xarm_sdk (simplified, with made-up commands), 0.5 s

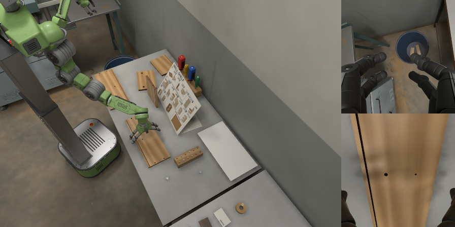R 213 -609 50, 1 1 -100, 94 -33 1, 126, tips 18 -96 131, 18 96 132, -18 96 133, -18 -97 132. L 598 289 413, 49 9 -87, -45 -83 -34, 40, tips 18 28 147, 18 -28 147, -18 -27 147, -18 28 147. Base. Camera -251 -1239 1389, 43 38 -82, 66 -75 0
right.set_servo_cartesian([212.8, -608.6, 50.1, 179.6, -0.6, 70.6])
right.set_gripper_position(850)
right.move_thumb(18.5, -95.9, 131.3)
right.move_index(18.4, 96.4, 132.3)
right.move_middle(-18.4, 96.3, 132.6)
right.move_ring(-18.4, -96.6, 132.2)
left.set_servo_cartesian([597.6, 289.1, 412.9, -158.8, -21.4, -36.8])
left.set_gripper_position(266)
left.move_thumb(18.4, 27.8, 146.7)
left.move_index(18.4, -27.7, 146.5)
left.move_middle(-18.4, -27.5, 146.6)
left.move_ring(-18.4, 27.7, 146.6)
base.move(0.0, 0.0, 0.0)

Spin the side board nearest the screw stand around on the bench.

right.set_servo_cartesian([213.3, -613.8, 48.0, 180.1, 0.0, 69.6])
right.move_thumb(18.5, -95.5, 131.6)
right.move_index(18.4, 96.2, 132.0)
right.move_middle(-18.4, 96.4, 132.6)
right.move_ring(-18.4, -96.9, 132.7)
left.set_servo_cartesian([597.6, 288.8, 412.9, -158.8, -21.4, -36.8])
left.set_gripper_position(269)
left.move_thumb(18.4, 28.5, 146.6)
left.move_index(18.4, -27.4, 146.7)
left.move_middle(-18.4, -27.1, 146.4)
left.move_ring(-18.4, 28.5, 146.5)
base.move(0.0, 0.1, 0.0)
